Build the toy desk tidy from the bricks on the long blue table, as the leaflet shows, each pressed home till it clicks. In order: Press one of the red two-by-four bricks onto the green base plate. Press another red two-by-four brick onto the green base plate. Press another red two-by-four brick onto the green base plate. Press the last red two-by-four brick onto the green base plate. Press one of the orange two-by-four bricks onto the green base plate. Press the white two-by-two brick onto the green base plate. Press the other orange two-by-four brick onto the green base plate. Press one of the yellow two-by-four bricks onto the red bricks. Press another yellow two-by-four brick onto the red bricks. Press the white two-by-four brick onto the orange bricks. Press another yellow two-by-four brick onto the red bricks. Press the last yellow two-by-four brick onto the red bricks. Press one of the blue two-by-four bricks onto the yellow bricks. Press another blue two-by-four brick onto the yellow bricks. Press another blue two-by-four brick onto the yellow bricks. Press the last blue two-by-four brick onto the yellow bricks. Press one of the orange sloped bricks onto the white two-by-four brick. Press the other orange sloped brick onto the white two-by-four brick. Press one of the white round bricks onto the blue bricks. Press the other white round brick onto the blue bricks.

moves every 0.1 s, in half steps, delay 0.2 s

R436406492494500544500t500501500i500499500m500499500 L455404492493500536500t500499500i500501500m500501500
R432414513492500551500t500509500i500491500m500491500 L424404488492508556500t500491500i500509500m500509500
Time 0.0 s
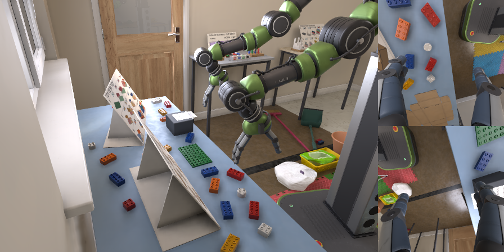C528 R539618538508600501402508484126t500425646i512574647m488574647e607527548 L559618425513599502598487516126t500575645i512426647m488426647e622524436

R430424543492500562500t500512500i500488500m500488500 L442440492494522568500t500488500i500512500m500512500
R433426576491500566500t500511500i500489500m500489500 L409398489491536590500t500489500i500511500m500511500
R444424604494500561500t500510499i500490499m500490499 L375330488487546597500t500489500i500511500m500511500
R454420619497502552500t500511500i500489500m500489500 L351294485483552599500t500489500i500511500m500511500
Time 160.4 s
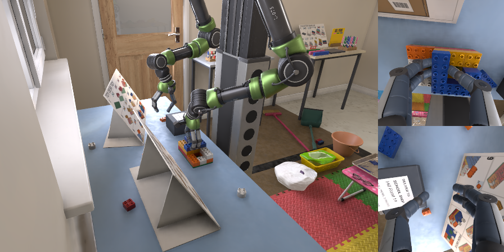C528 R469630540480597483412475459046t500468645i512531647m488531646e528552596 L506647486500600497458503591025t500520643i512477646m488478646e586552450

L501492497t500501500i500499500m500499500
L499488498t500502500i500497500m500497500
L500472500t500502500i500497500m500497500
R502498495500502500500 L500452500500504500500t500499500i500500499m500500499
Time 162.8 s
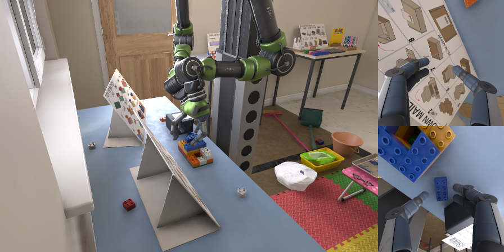C528 R503648520500600500403500524046t500468645i512531647m488531646e495558603 L499611438466593487592530477046t500532645i512469647m488469646e582553482

hold
L499500498499500498500
hold
hold
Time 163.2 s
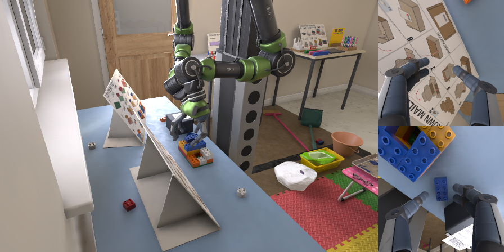C528 R503648520500600500403500524046t500468645i512531647m488531646e495558603 L499611437467593486592530476046t500532645i512469647m488469646e581554482

hold
R500522500t500502500i500498500m500499500
R499542498t500507498i500495499m500495499
R499554498t500502500i500498500m500499500
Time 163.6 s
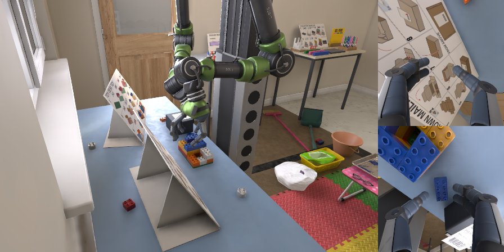C528 R503648520500600500403500524046t500468645i512531647m488531646e495558603 L499611437467594486593529476046t500532645i512469647m488469646e581554482

R499550498t500509498i500493499m500493499
R500532500t500499501i500500501m500499501
Rt500505499i500496499m500496499
Rt500497501i500502500m500502500
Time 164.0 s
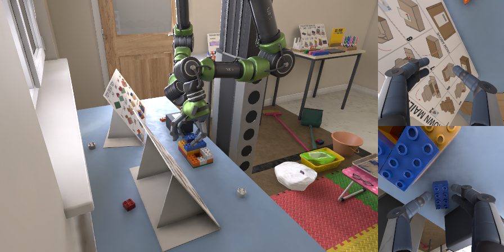C528 R503656520500600500403500524035t500474644i512526646m488527646e495559600 L499612437467594486593529476046t500532645i512469647m488469646e581554482

Rt500502501i500496500m500497500
Rt500503501m500497501
Rm500497501
Rt500505500i500496500m500496500
Rt500500499i500501500m500495500
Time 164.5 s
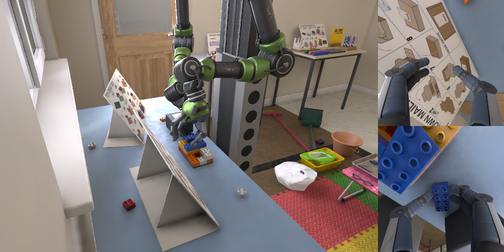C528 R503657520500600500403500524031t500476645i512523646m488524646e495559599 L499612437467594486593529476046t500532645i512469647m488469646e581554482

Rt500501500i500499500m500499500
Rt500509497i500493498m500494498
Rt500519494i500487496m500488496
Rt500523490i500483494m500483494
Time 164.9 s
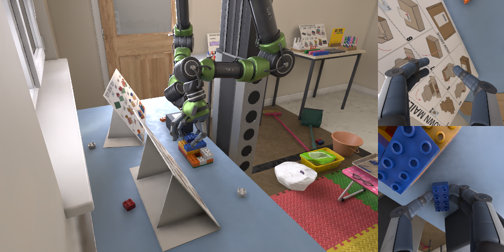C528 R503657520500600500403500524030t500476646i512523647m488522647e495559599 L499612437467594486593529476046t500532645i512469647m488469646e581554482

Ri500483494
Rt500521491i500482494m500482494
Rt500520492
hold
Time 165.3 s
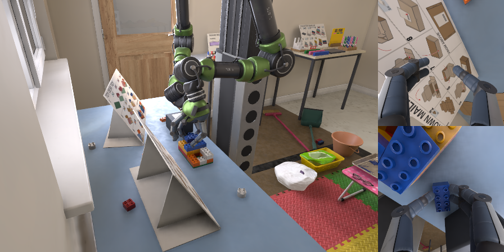C528 R503657520500600500403500524026t500480644i512522646m488522646e495559599 L499612437467594486593529476046t500532645i512469647m488469646e581554482

hold
Lt500502501i500497501m500498501
Lt500512503i500487503m500487503
Lt500524504i500475503m500472503
Lt500537500i500463500m500467501
Li500472498m500469497
Lt500519496i500480496
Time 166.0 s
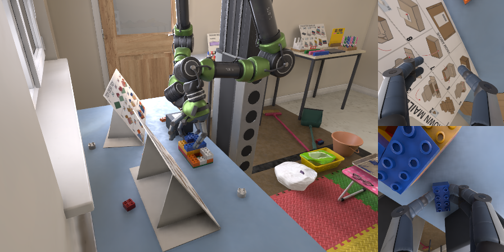C528 R503657520500600500403500524026t500480644i512522646m488522646e495559599 L499612437467594486593529476080t500548649i512452650m488451650e581554482

Lt500509497
hold
hold
R500488500 Lt500501500m500499500
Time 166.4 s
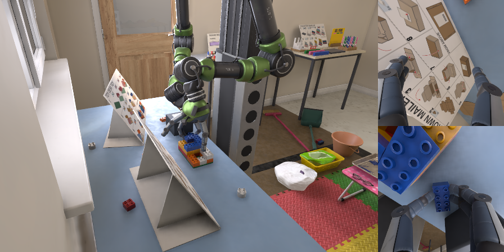C528 R503657520500600500403500524026t500480644i512522646m488522646e495559599 L499612437467594486593529476126t500574646i512427647m488427647e581554482

R500472500500498500500
R498446494500488500500
R494424487499476503500
R476408472499462503500
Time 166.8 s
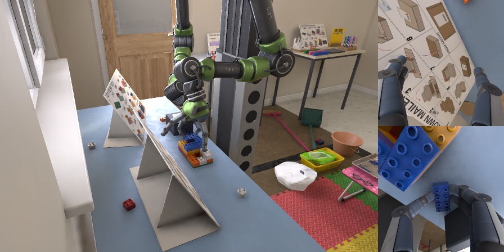C528 R503654520500600500403500523026t500480644i512522646m488522646e495559599 L499612437467594486593529476126t500575645i512426647m488426647e581554482

R452406457499452504500
R424424439501446504500 L500500500
R413452424501444504500
R441484408501444504500
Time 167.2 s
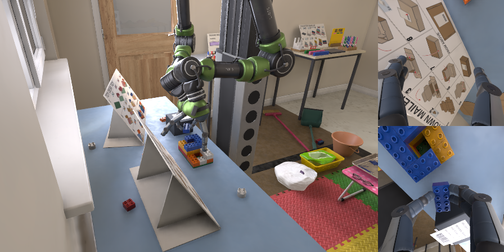C528 R498640515499600499400499501026t500480644i512522646m488522646e496559599 L499611437467593486593529476126t500575645i512426647m488426647e581554482

R484508398501446504500
R530518407501452504500
R552518429501460504500
R545524459 L501500502
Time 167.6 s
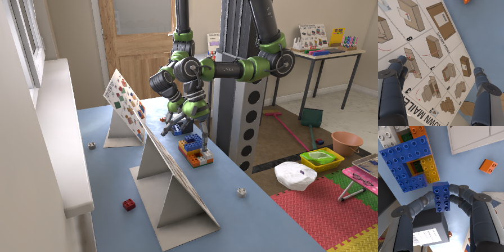C528 R490637500497600498405497470026t500480644i512522646m488522646e495564581 L499612437467594486593529476126t500575645i512426647m488426647e581554482

R530530481500488500500
R515532495
R508528499
R504518501
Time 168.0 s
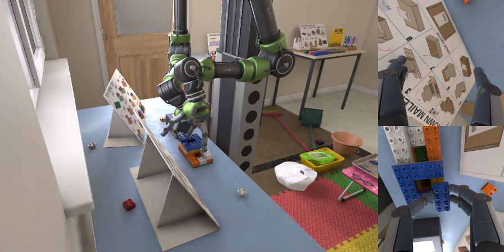C528 R497641493496600498410496456026t500480644i512522646m488522646e491566570 L499612437467594486593529476126t500575645i512426647m488426647e581554481

hold
hold
hold
R507500496498500501500
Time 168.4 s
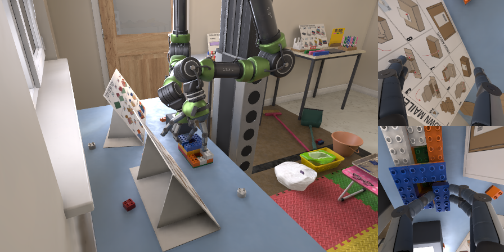C528 R497644493496600498410496456026t500480644i512522646m488522646e491566569 L499612437467594486593529476126t500575645i512426647m488426647e581554481

R512498492499500503500
R512500492t500519493i500481493m500481493
R507502496
R504506499
R502508499
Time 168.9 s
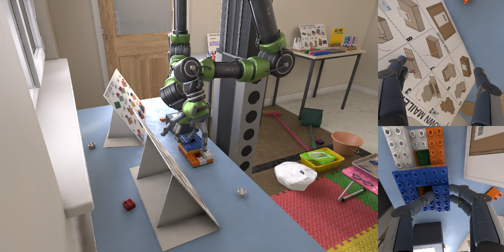C528 R499644491495600498410495456026t500479644i512522646m488522646e491566568 L499612437467594486593529476126t500575645i512426647m488426647e581554481

R501512502497500499500
R499516503
R499520503497500499500
R499522503497500499500t500515495i500486496m500486496
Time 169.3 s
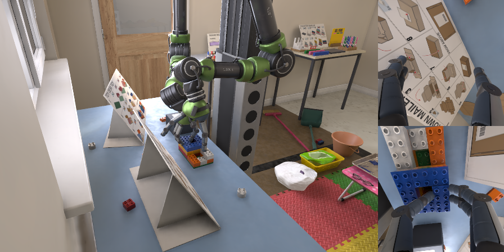C528 R499645491496600497410495456025t500479645i512522646m488522646e491566568 L499612437467594486593529476126t500575645i512426647m488426647e581554481

R499514503502500495500t500505499i500495499m500495499
R499504503506500492500t500499500i500501500m500501500
R499498503508502493500t500498500i500502500m500502500
R499490503t500499500m500501500
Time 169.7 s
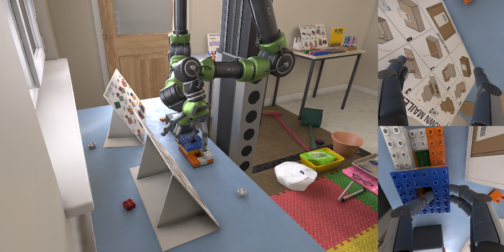C528 R499646491497600497410496456027t500479645i512522646m488522646e491566568 L499612437467593486593529476126t500575645i512426647m488426647e581554481

R499472503t500499500i500501500m500501500
R502456506501500497500t500498500i500502500m500502500
R515464525506500487500t500497500
R528486543509500478500t500497500
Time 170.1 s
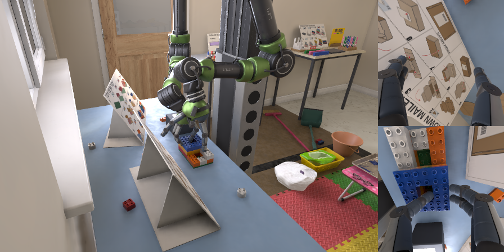C528 R499644491500600500410500457031t500477645i512524646m488524646e491566567 L499612437467594486593529476126t500575645i512426647m488426647e581554481

R525506542510500480500t500497500i500501500
R515514526m500501500
R505518509t500499501
R501520502
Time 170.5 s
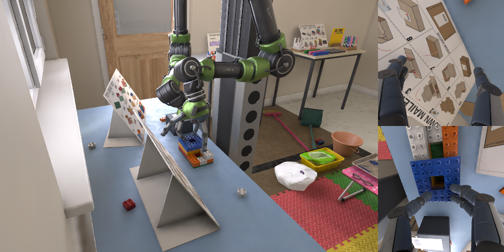C528 R503641497510599504410510457036t500473645i512526646m488526646e491566570 L499612437467594486593529476126t500575645i512426647m488426647e581554481

R501524502i500501501m500501501
R501528502i500502502
R503528503m500504502
Ri500504504
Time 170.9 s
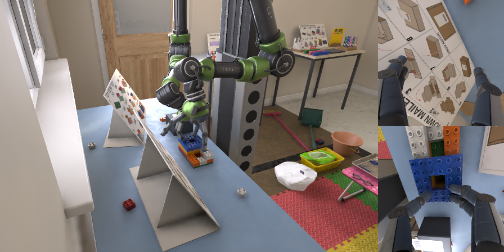C528 R503643498510599504410510457035t500472646i512525644m488524645e491566570 L499612437467594486593529476126t500575645i512426647m488426647e581554481

Rm500505502
R503524503503498497500i500505505m500506503
Ri500506505
Rm500507503
Ri500507505m500508502
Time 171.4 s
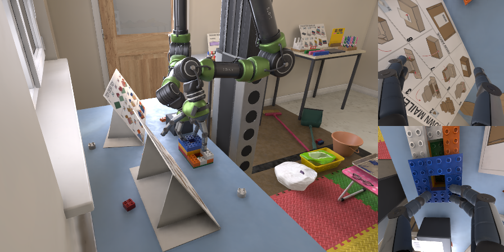C528 R503643498509599504410510457035t500472646i512525644m488524646e491566570 L499612437467594486593529476126t500575645i512426647m488426647e581554481

R505508502t500500499i500508505m500509502 L501486497497500510500t500491500i500508500m500509500
R503478503 L501464497489500525500t500488500i500512500m500512500
R503446503498498501500t500496500i500513505m500514502 L504438499484500539500t500488500i500511500m500511500
R499416503490498508500i500513503 L504416499478500548500t500489499i500511499m500510499
R493394504478500516500i500503499m500501499 L504406499473500558500t500489500i500511500m500511500
